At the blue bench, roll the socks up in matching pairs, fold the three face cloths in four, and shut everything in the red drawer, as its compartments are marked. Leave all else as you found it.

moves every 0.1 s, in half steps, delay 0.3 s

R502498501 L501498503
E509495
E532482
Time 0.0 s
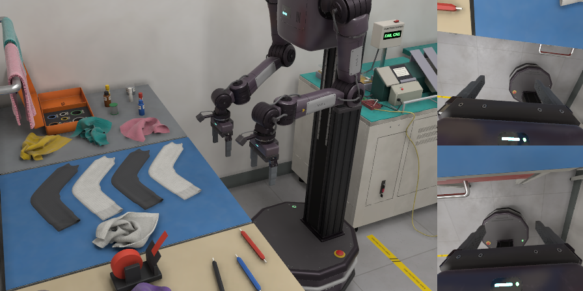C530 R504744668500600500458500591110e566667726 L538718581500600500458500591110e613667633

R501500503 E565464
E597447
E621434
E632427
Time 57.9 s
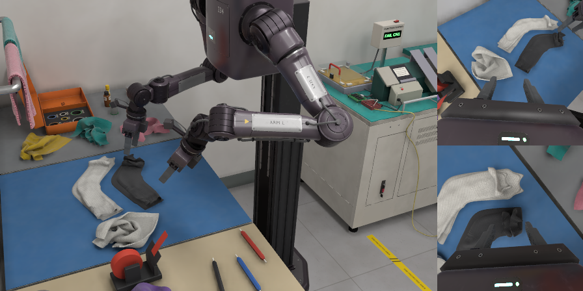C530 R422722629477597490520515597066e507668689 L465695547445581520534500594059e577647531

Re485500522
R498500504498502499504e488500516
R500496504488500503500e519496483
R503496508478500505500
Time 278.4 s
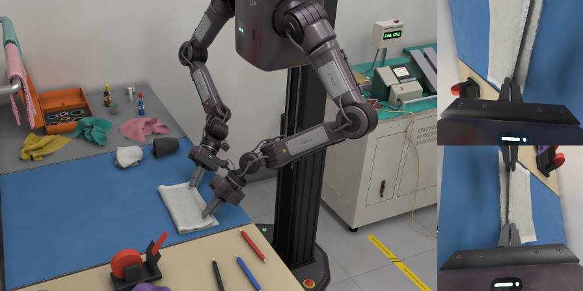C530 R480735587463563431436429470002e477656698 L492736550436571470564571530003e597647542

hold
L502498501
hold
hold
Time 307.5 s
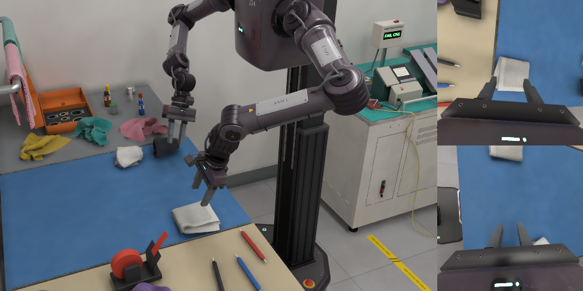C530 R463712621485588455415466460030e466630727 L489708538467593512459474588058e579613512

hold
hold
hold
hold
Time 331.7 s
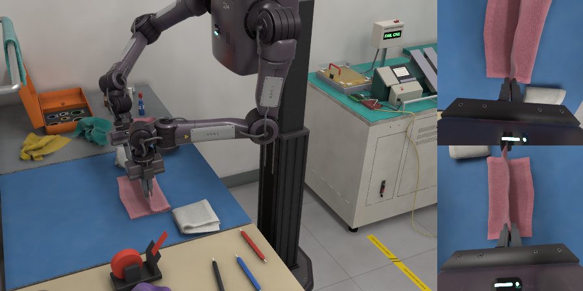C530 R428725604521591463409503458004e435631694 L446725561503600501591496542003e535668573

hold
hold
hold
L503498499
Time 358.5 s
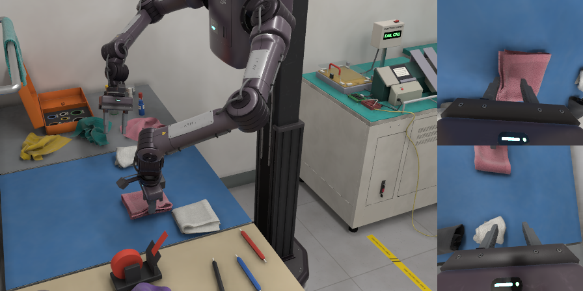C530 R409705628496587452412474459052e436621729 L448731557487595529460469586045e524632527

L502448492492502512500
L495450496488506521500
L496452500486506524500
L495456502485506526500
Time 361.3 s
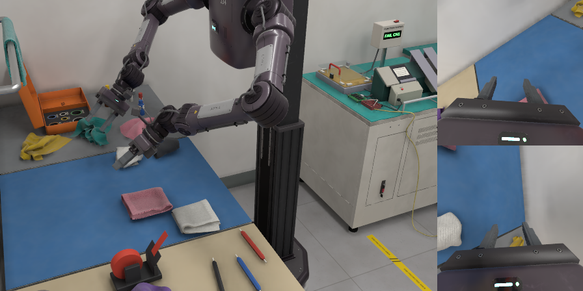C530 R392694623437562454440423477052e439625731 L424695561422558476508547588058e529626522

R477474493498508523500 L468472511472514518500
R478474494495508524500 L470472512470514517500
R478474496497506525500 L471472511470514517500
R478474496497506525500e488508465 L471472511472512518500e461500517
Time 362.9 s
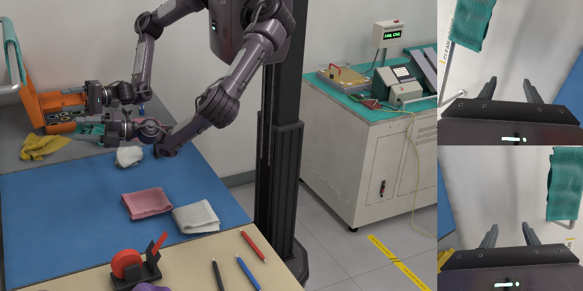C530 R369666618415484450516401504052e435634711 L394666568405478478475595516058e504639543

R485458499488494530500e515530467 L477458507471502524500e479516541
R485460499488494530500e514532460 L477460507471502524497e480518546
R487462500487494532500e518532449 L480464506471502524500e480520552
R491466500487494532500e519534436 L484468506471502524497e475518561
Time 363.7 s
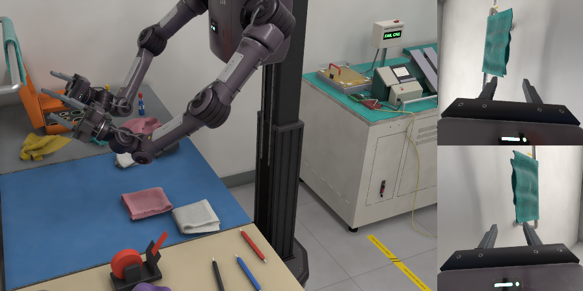C530 R361649618439439450557422525055e441646693 L382649571420440499442578477055e496647563

L507494499
hold
hold
hold
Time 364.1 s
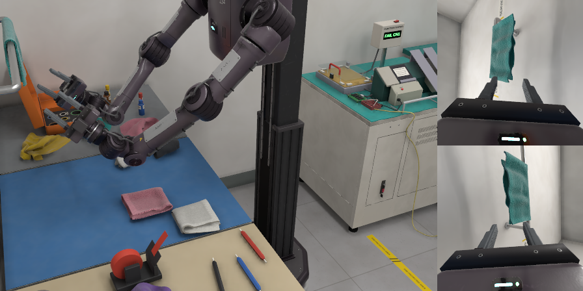C530 R361648618446431452564429530055e444649685 L381647572425434506436571470055e493647573

R504494500
R506492501 L509490500
hold
R504494502
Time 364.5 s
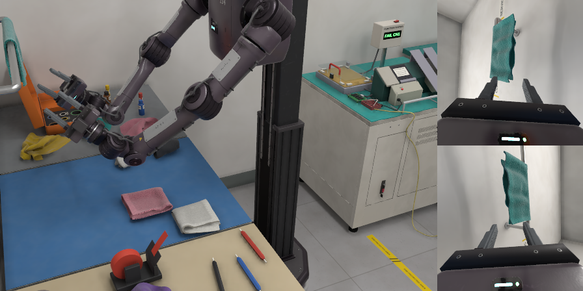C530 R361648618446431452564429530055e444649685 L381647572425434506436571470055e493647573

hold
hold
R489478490 L486478496
R474458479e491490487 L468458492e485486499
R464446472e492490485 L456444490e480480500
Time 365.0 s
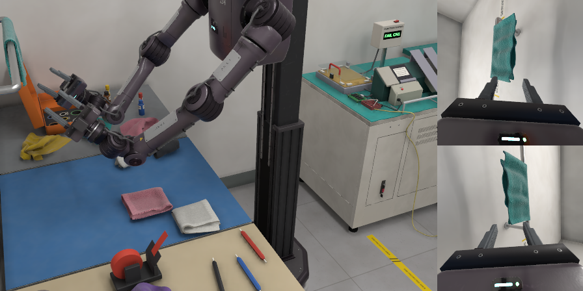C530 R361647618446431452564429530055e444648686 L381646572425434506436571470055e493647570

R464444470e489486481 L455438488e469472510
R471444473e484482483 L461442493
R479450483 L472448493
R491458491 L486456496
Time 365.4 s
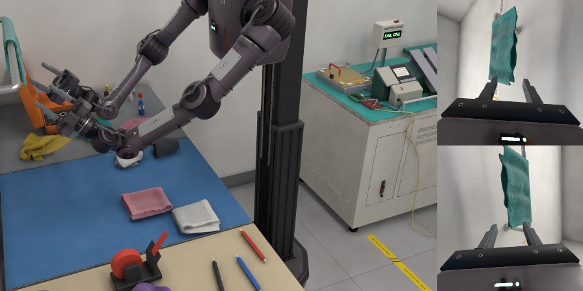C530 R354639613446431452564430530055e441646684 L373638570425434506436571470055e489643571

R499464497 L501462498
R503472499 L507470499
R504476500500500500492 L507474499500500500493
R506482501 L509480500
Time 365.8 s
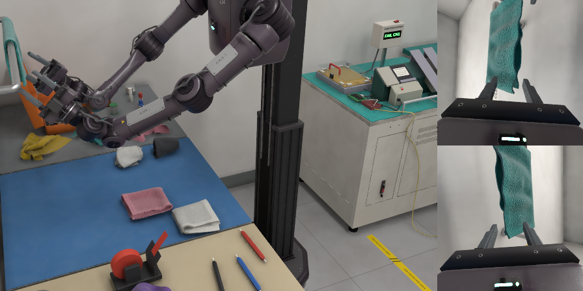C530 R349630610446431452564429530055e439643685 L366629569425434506436571470055e486639568

R509486504500500500486 L510486502500500500487
R512490503 L512490503
R514492504500500500476 L515492505500500500477
R514496507 L517496506
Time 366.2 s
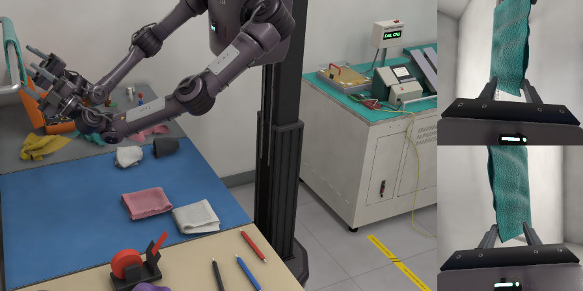C530 R349625610446431452564429530055e437641690 L367623569425435506436571471055e489638561

R515500505499500502490 L515500505499500502490
R514504504499500502490 L512502503
R510504502500500500490 L510504502500500500490
R505504503500500500490 L508506502
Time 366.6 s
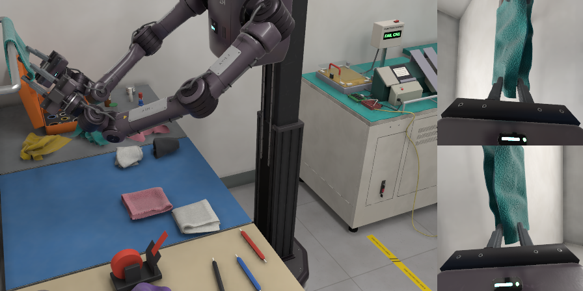C530 R351624611446431452564429530024e437641693 L369623570425435506436571470024e490638558

R502506501500500500494 L505506498500500500494
R501504498500500500494 L501504498500500500494
R501502498500500500495 L501502498500500500495
R503500499500500500495 L503500499500500500495
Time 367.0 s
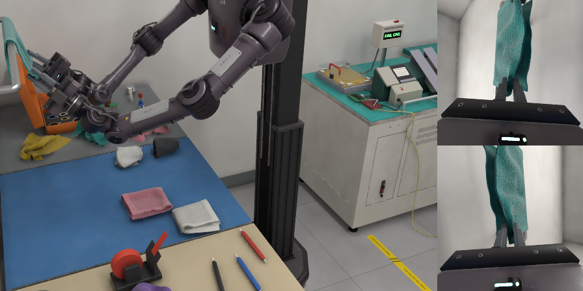C530 R352626611446431452564429530009e437642693 L370625571425435506436571470009e491639559

L504496500500500500495
hold
hold
R504496500500500500490
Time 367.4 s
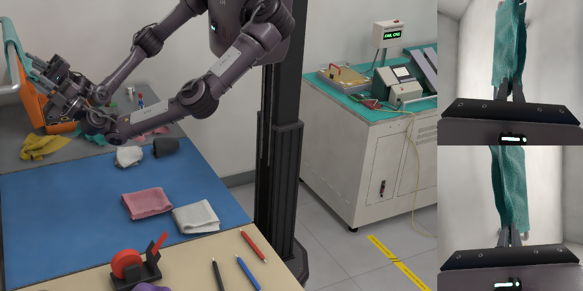C530 R352627611446431452564429530004e438642692 L369626570425435506436571470005e490639560

L504498500
hold
R504498502
hold
hold
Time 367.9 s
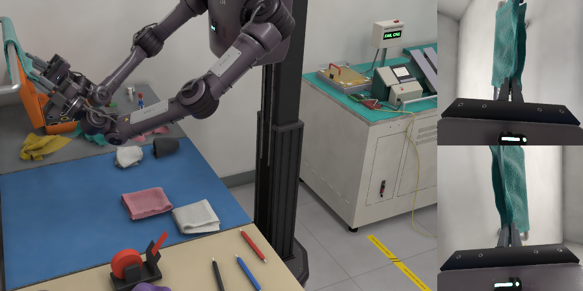C530 R352627611446431452564429530004e438642692 L369626570424435506436571470005e490639560

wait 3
L504498500
R504498502
hold
R504498500 L504498500
hold
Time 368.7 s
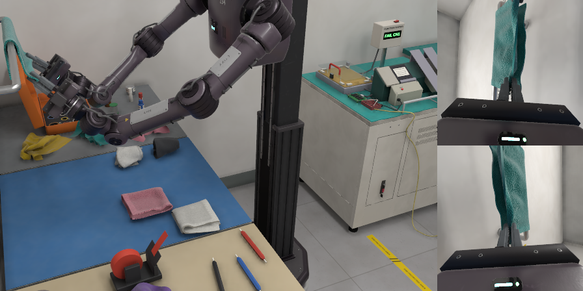C530 R352627611446431452564429530004e438642692 L369626570425435506436571470005e490639560

L506496501
R513498506505500489500 L516498503504500491500
R524498511510500478500 L529502509510500478500
R536498517514500476500 L543502516512500475500
R543498520514500476500 L549502519512500475500e545486437
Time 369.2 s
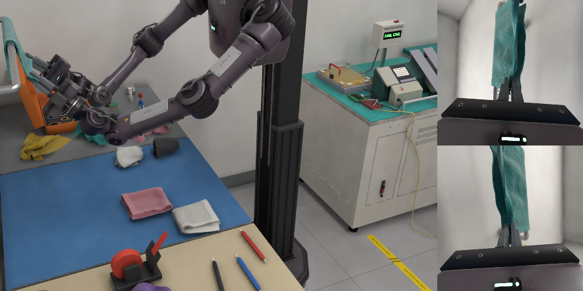C530 R352627611445432452563428530004e437641696 L369626571424435506437572471005e492639557

R545500521513500473500 L549506519512502475500e541484446
R543504520513500473500 L548506520512502475500
R547508522514500471500e508462568 L552510522514500471500
R552510525515500469500 L556512522515500469500
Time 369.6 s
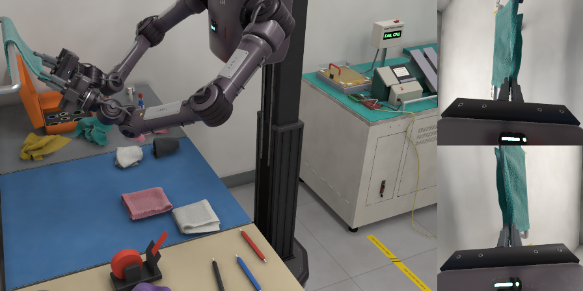C530 R359627615433448446548415522004e438635716 L378627574413451500452585478005e504636541

R558514527515500467500 L561516525515500467500
R561520529515500467500 L563520525517500468500
R558522527515500467500 L558522523517500468500
R551526522515500467500 L553526518515500469490e529488481
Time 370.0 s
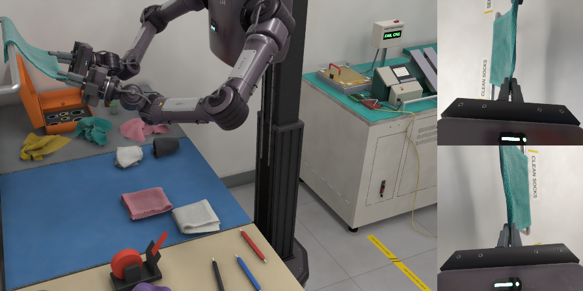C530 R368629619425468442530406514004e440629728 L388629578405469497470594486004e511635534

R545530512513500473500 L549530510513500473500
R544534501510500478500 L546534497510500478500
R546542486509500480500 L548542483509500480500
R549548477509500480500 L550548473509500482500
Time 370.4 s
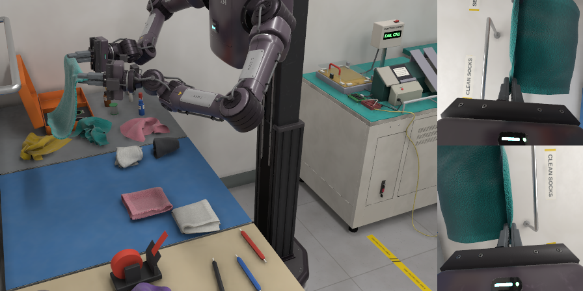C530 R383635626420497440503400501004e446619741 L402635584400497495497600499004e521633528

R549548470507502481500 L550548468509500482500
R547548467509502482500 L550548464509500480500
R546546464509500480500e487532461 L549546461511500481500
R546544460508500479500e487532458 L546546458509500482500
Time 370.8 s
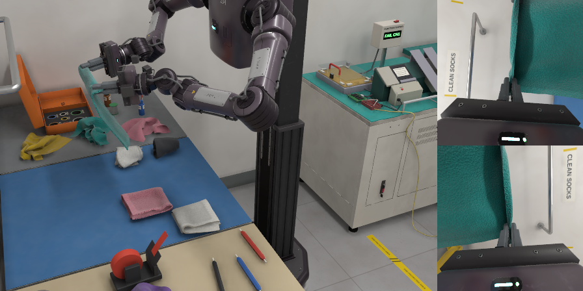C530 R393645622421513440488401494004e446624739 L412645581401512496512599505004e532630524

R546544458509500482500e489538453 L546546453509500482500
R546546453509500482500 L549546452509500482500
R545544452509502480500 L548544450509500482500
R543540456509502480500 L543540452509500480500
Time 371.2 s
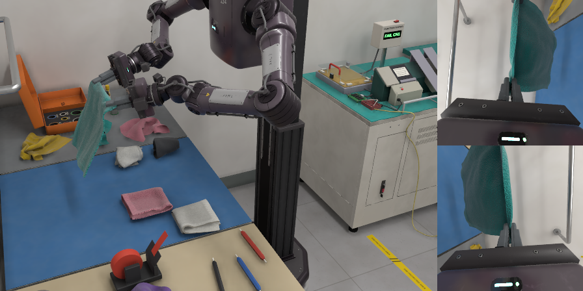C530 R402654615423526441476404488004e444629733 L421654573403525497524596511004e542624520

R535534463509502482500 L537534460509500480500
R527528471506502483500 L528528469509500482500
R516514485503500488500 L516516481505500489500
hold
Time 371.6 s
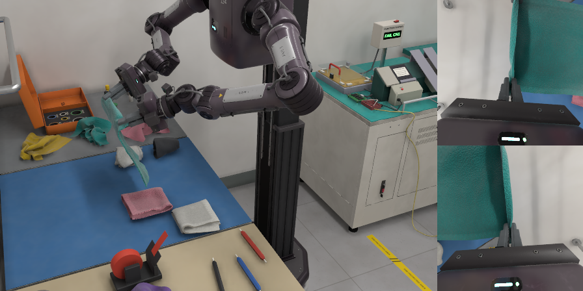C530 R413665604429543444461410481004e443639720 L432665562409540499540590518004e555612517

R499500502
hold
hold
L501500498
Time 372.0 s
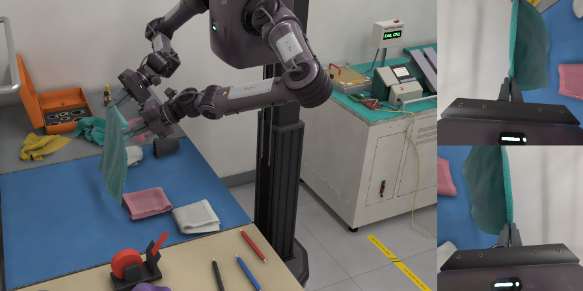C530 R416667601432549445455413478004e444641718 L435668559411546501545587521004e557610517

hold
B497500500
B487500500
B472500500
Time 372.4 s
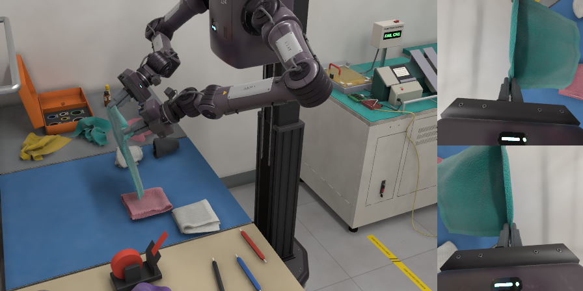C530 R416668601432549445455413478004e444641718 L435668559411546501545587521004e557610517

B458500500
B449500500
B447500501
B452500501
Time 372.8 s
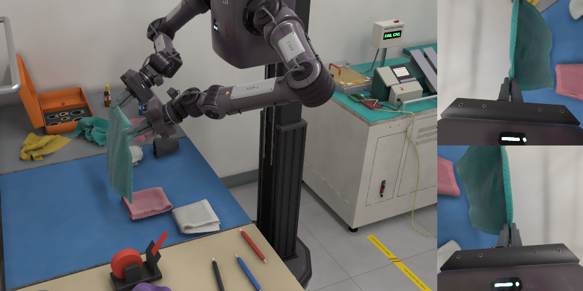C530 R421668604433549445455414478004e453641723 L441668562412547501546586521004e568609521

B462500500
B477500500
hold
hold
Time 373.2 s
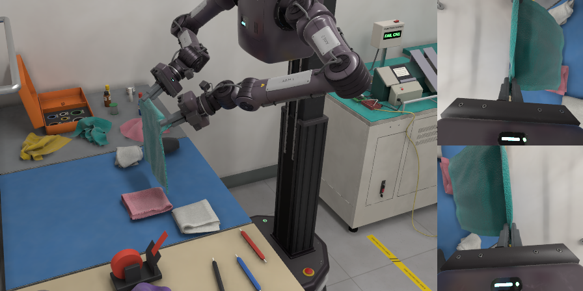C530 R445667614432548445456413478004e473641731 L465667572411546500545587521004e587610531

hold
hold
hold
hold
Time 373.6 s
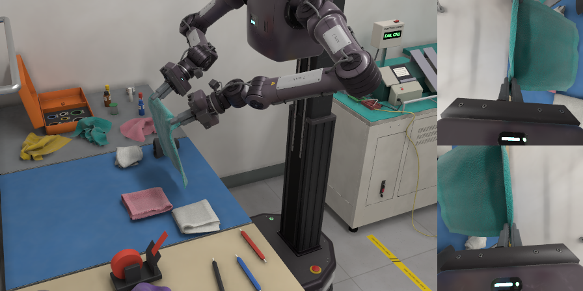C530 R446668615432549445455413478004e474641732 L466668573411546500545587521004e588610531

hold
hold
hold
hold
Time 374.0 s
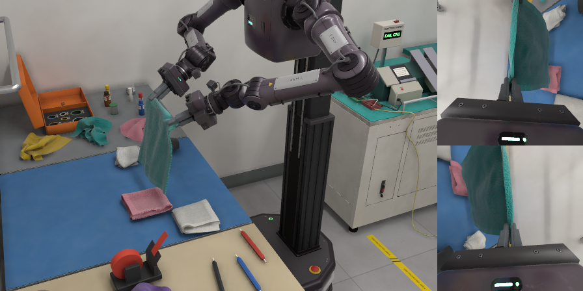C530 R447667615432549445455413478004e474641732 L467667573411546500545587521004e589610531

R503498504500500500500 L503498504
hold
hold
hold
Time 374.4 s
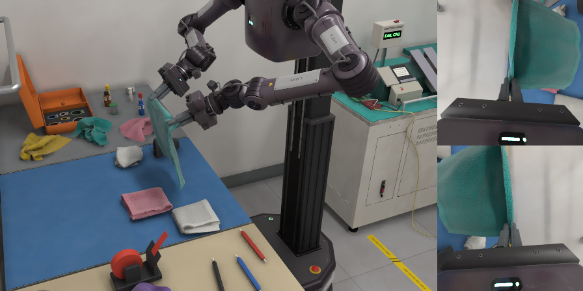C530 R446668615432549445455413478004e474641732 L466668573411546500545587521004e589610531

hold
hold
hold
hold
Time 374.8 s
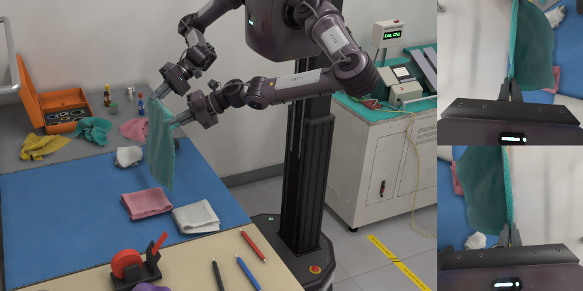C530 R447667615432549445455413478004e474641733 L467668574411546500545587521004e589610531

hold
hold
hold
hold
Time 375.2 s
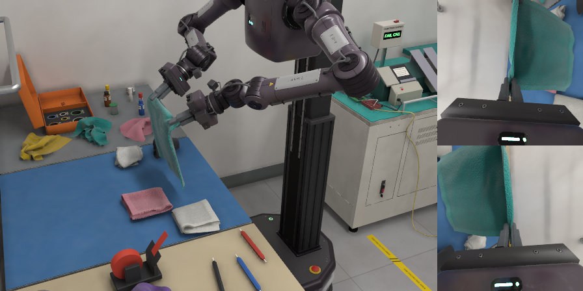C530 R447668615433549445455413478004e474641733 L467668574411546500545587521004e589610531

hold
hold
hold
hold
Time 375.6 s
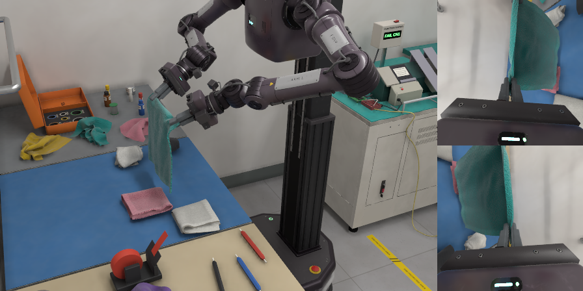C530 R447668615433549445455413478004e474641733 L467668574411546500545587521004e589610531

hold
hold
hold
hold
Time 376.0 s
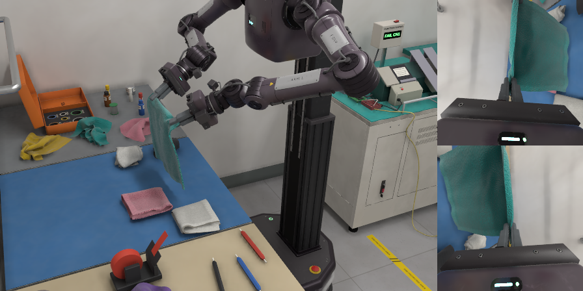C530 R447668615433549445455413478004e474641733 L467668574411546500545587521004e589610531

hold
hold
hold
hold
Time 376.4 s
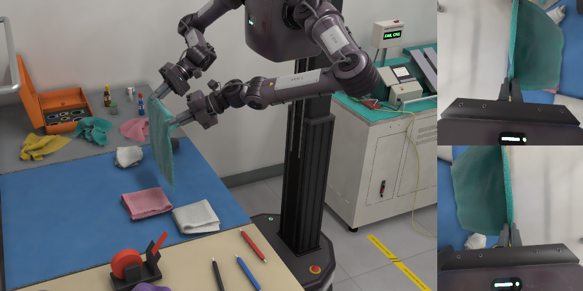C530 R447668615433549445455413478004e474641733 L467668574411546500545587521004e589610531

hold
hold
hold
hold
